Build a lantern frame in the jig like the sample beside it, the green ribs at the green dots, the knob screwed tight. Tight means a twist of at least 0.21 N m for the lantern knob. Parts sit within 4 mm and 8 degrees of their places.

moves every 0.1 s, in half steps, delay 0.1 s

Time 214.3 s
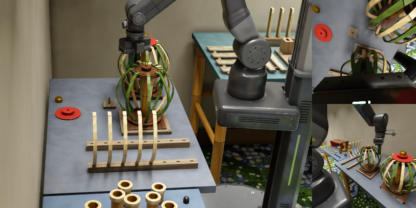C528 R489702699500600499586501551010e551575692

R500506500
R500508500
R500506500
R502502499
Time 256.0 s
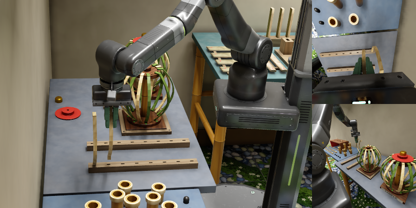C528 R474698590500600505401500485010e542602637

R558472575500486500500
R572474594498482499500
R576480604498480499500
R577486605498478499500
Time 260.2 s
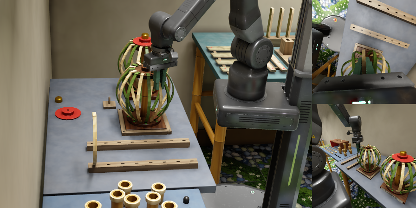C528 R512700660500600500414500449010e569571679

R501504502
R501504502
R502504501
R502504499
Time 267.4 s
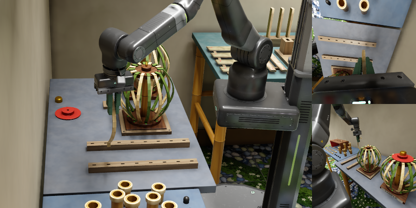C528 R477694605499600504407501463010e546592648

R591498589499466498500
R592500587499466498500
R594500584499466498500
R597502581499466498500
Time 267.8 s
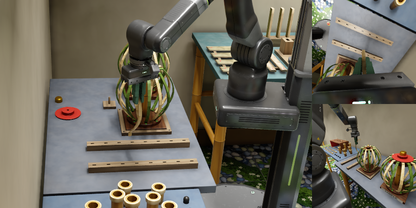C528 R496694624499600503420501440010e559579661

R597504581499466498500
R596504584498464499500
R592504587498462499500
R582504596498460499500
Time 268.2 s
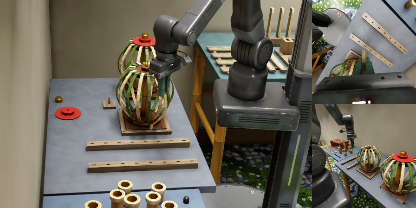C528 R517695641499600502438501421010e573571674

R565504602499460498500
R543506602499462498500
R523508593500468500500
R505510565500476500500
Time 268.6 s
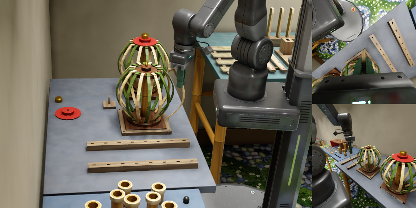C528 R531696662499600500464500407010e585566687

R494512537500486500500
R492508517502494499500
hold
hold
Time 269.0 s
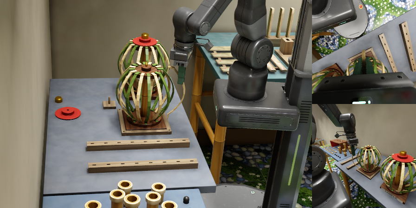C528 R531699672500600499475499403010e585566689

hold
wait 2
R500500500
R498502499
hold
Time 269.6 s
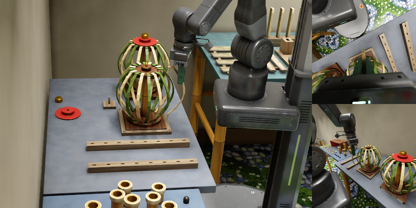C528 R531699672500600500475500403010e585566689

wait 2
R501500502
R497500503
R490500503
R488500503
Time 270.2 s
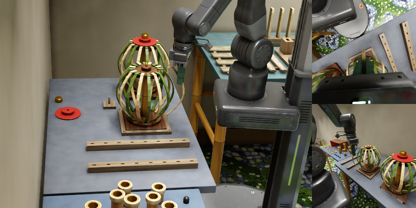C528 R531699672500600500475500403010e584566689

R489502505
R491502505
R488500503
R488500503
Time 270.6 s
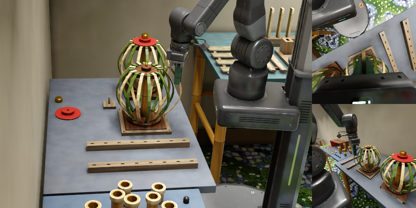C528 R528699673500600500475500403010e582567688

R488500503
R490500503
R490500503
R488500503
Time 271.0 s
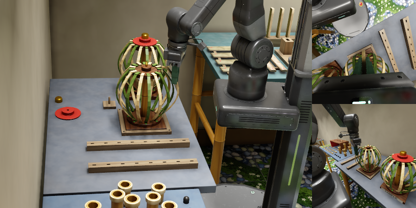C528 R526699673500600500475500403010e580567688

R488500503
R488500503
R490500503
R492502502
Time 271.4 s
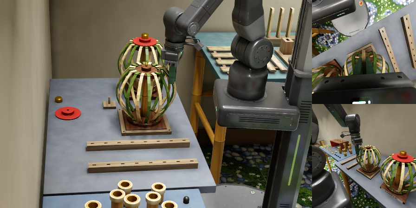C528 R523699674500600500475500403010e578567687

R494502502
R497502503
R499504502
R501506502
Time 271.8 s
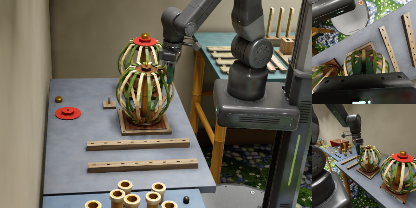C528 R522700674500600500475500403010e577568686

hold
R502502501
R502502501
R501504502
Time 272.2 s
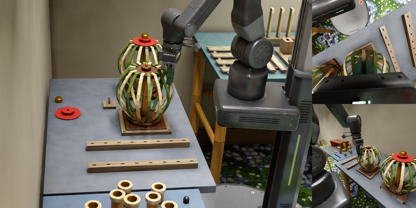C528 R522701674500600500475500403010e576568686

R501506502
R501506502
R500506500
R500508500
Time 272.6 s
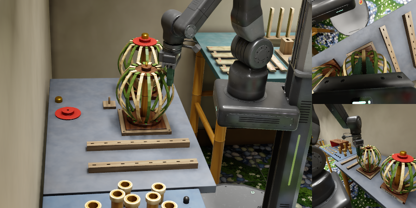C528 R522702674500600500475500403010e575568685

R500510500
hold
hold
hold
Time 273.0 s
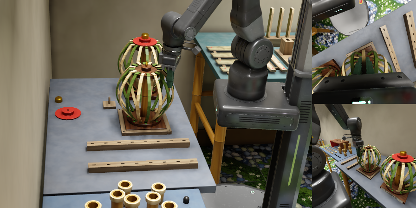C528 R522704674500600500475500403010e573569684

R501500502498500501510
R501500502498500501505
hold
hold
hold
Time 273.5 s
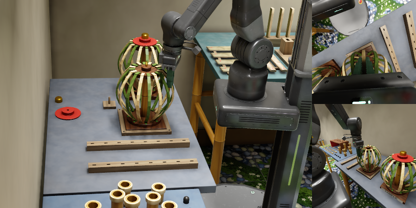C528 R522704674499600499475499403010e573569685

hold
R502498499
R508486498
R516472498
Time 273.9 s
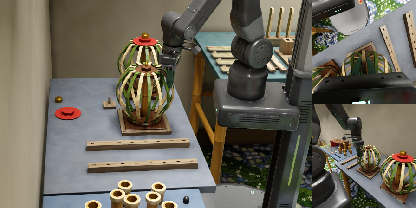C528 R522704674499600499475499403015e573569685

R522460498
R518452497500502500540
R492446500500504500540
R460440507500504500540
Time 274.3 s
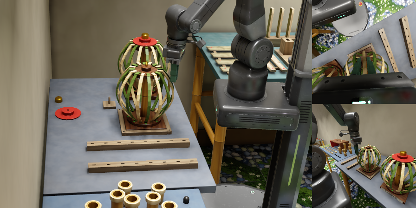C528 R525696674499600499475499403015e583566690

R427436514502504499540
R403438518502506499523
R385450521499512498500
R378466523500518500500
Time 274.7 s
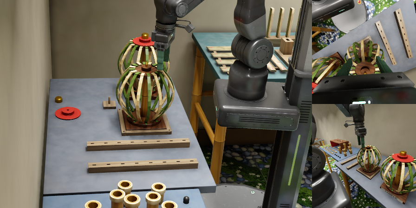C528 R512683676499600500471499404072e583566691

R376494524500526500500
R378518525500532500500
R382544524502534499500
R389562520502532501500
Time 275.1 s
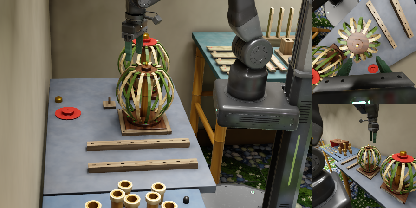C528 R485680681500600499455499411072e562571688

R397578518501530502500
R401584517501528502500
R405588516501524502500
R409592515501520502500
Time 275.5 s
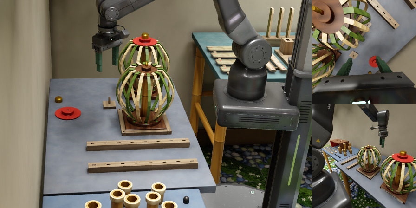C528 R462695685501600500436500423072e538584685

R412594514501516502500
R412596512501512502500
R414596511499508502500
R422598511499506502500
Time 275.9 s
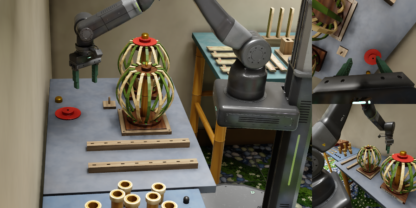C528 R442715689501600500427501432072e517602684

R438594509
R455584504
R477562500
R496540499
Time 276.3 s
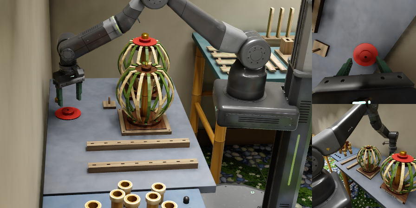C528 R428735691501600500425500434072e503622685

R502516499
hold
hold
hold
hold
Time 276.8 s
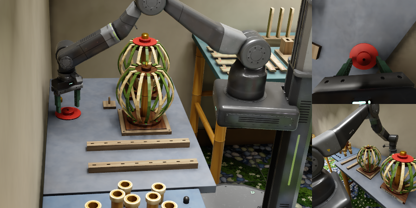C528 R427741691500600500425500434072e501626685

hold
R504498499
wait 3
R502504501
R502510501
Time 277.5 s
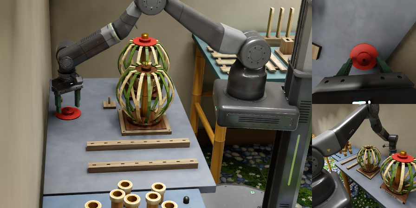C528 R427741690500600500425500434072e501626684

R502514501
R502514499
hold
hold
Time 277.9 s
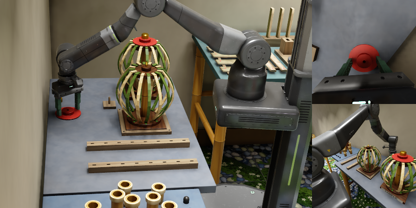C528 R427744690500600500425500434072e500627684

R502498501501500502460
R502498501501500502460
R502498499500500500460
hold
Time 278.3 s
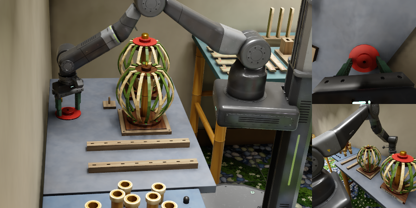C528 R427744691499600500425499434072e500627684

R502500501500500500460
R502498501500500500460
R502498501500500500490
R500498500500500500490
R500498500500500500490
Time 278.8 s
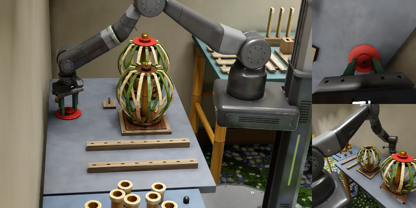C528 R428744691500600500425500434047e500627684

hold
hold
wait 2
R502484501
R504466501500498500500
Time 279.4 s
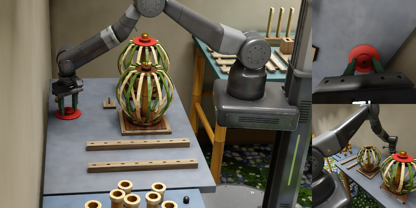C528 R427744690500600500425500434047e500627684

R512438499500492500500
R522414498500488500500
R540398495500486500500
R560392492500484500500
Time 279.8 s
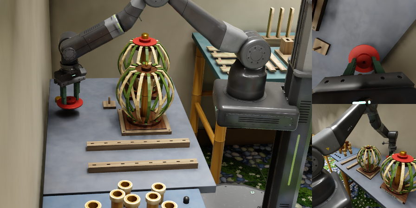C528 R430729690500600500429500429047e505618685

R572394489500482500500
R577396487499480498500
R581400486499480498500
R585402483500480500500
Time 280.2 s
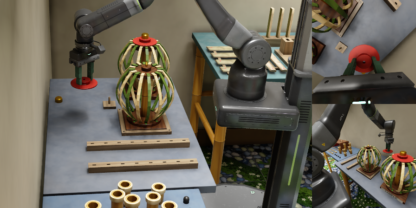C528 R446707688499600500440499420047e520598685

R588406482501478498500
R590410481501476498500
R597418482499474498500
R605426484499474498500
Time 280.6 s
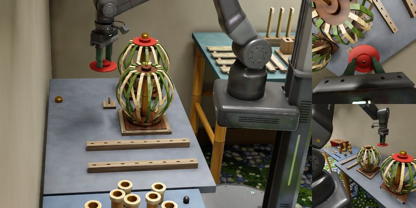C528 R464687683499600500454500411047e541582685

R614440485500476500500
R617454489500478500500
R613474490499480498500
R600492493499484498500
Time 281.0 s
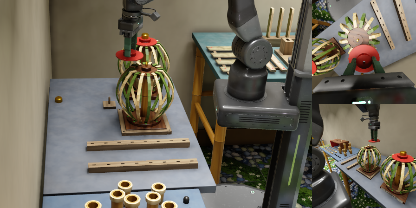C528 R488676680499600500470500405047e565571688

R567512496499490498500
R537524498
R515530500
R504526501
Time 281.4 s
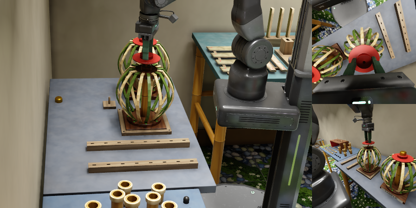C528 R501679679500600500476500403047e576568690

R502516499
hold
hold
R501498502
hold
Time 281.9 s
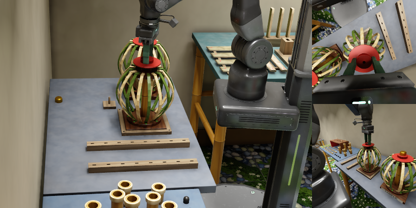C528 R501682679500600500476500403047e574568690

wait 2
R498500501
hold
R501500502
hold
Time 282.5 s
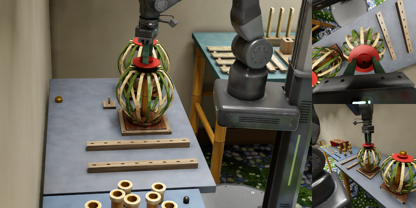C528 R500682679500600500476500403047e574568689

hold
hold
R502500499
R502502499
R502506499
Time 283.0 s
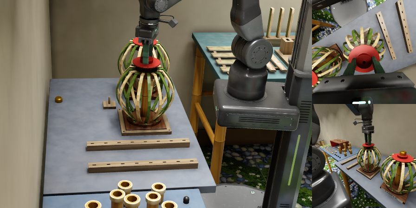C528 R501682680500600500476500403047e574568689

R502508501
R501508502
R501508502
R502510499
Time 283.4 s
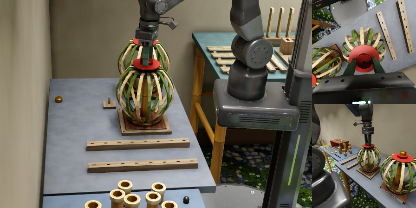C528 R501684680500600500476500403047e573568689

R502508499
R502506501
R501504502
R501504502
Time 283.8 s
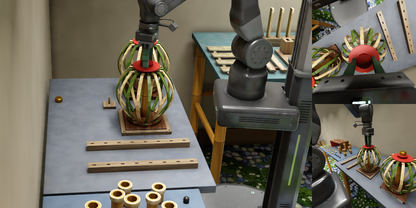C528 R501686680500600500476500403047e572569689

R500504500
R502506499
hold
R502504501
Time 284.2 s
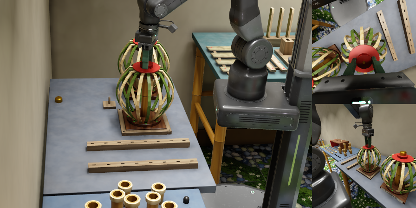C528 R501687679500600500476500403047e571569688

hold
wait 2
R500500500500498500514
hold
hold
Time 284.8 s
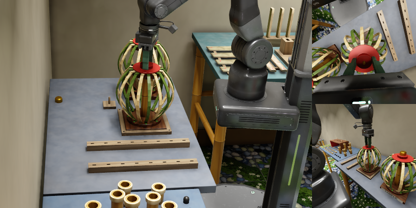C528 R501687680500600500476500403047e571569688

hold
hold
hold
R502492501
R502478501
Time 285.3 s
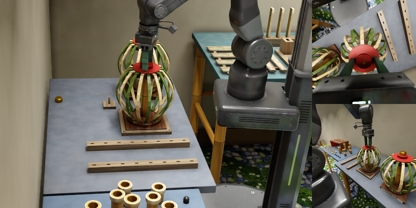C528 R501688679500600500477500403061e571569688

R499468502500506500500
R495466504500516500500
R475470513501534502489
R443478526499554502500
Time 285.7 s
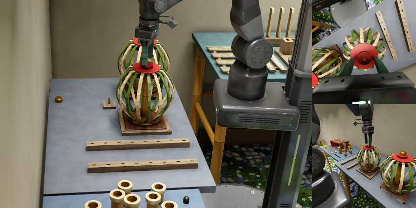C528 R500682680500600500472500404061e574568689

R414494540499570504500
R395514549497580505500
R392532552495586505500
R394544552496588507500
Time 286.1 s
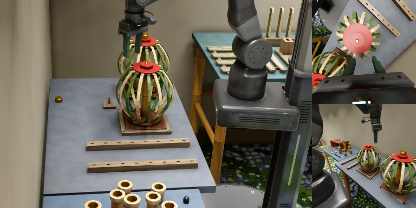C528 R484680688497600499430497429050e563571690

R397554549496590507500
R401560546493592506500
R403568545491594507500
R406574544491594507500
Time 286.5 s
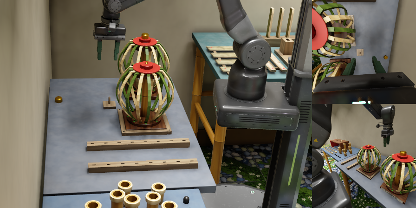C528 R461691698493600498401493488050e541581691

R410576541491594507500
R411578537489592507500
R411580537488588508500
R412582535487584506500
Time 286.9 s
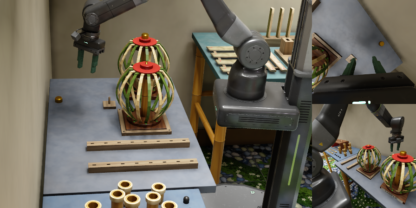C528 R441708707488599498417491555050e522595695

R413584532488580503500
R419586529488576503500
R434582522490564503500
R456572512493546504500
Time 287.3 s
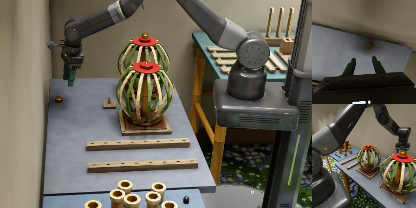C528 R422726715485599498463497593050e506615699

R476556502495526504500
R489540499499510502500
R496524499
R499510498500500500500
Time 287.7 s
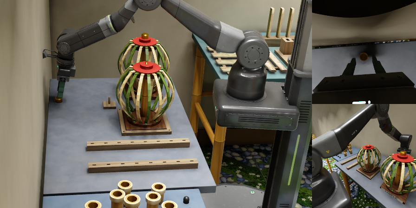C528 R415739717483599498486500599050e499627700

hold
hold
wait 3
R504496499
hold
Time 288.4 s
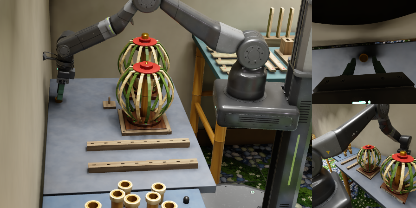C528 R415740716483599498486500599050e498629700

hold
hold
R499508498500506500500
R498518499501512502500
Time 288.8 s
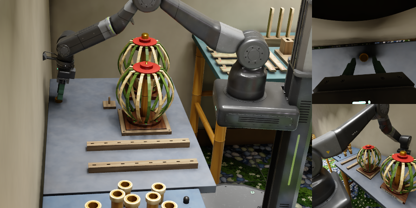C528 R415740716483599498486500599050e499628700

R498522499501514502500
R498520499500512500500
hold
R500502500500502500500
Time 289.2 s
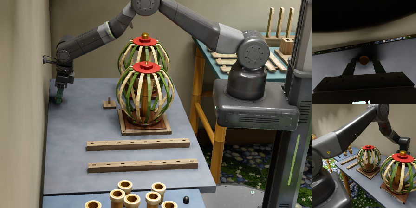C528 R414745716483599499495500600050e497631699

R502498499
R502498499500500500460
R502498499500500500460
R502498499500500500460
hold
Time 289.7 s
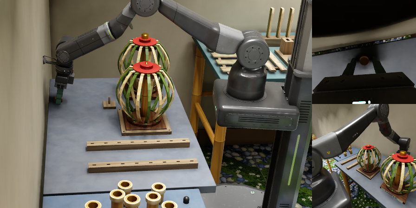C528 R414745716483599499496500600050e497632699

R502498499500500500460
R502498499500500500471
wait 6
R502484499
R506466498501496502500
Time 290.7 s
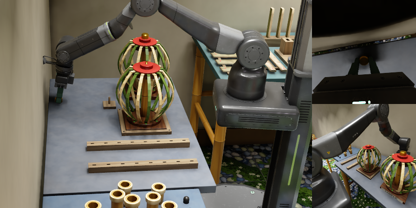C528 R414745716483599500496500600029e497632699

R524440489502486501500
R546422479502476499500
R566408467501468498500
R581408461503466497500
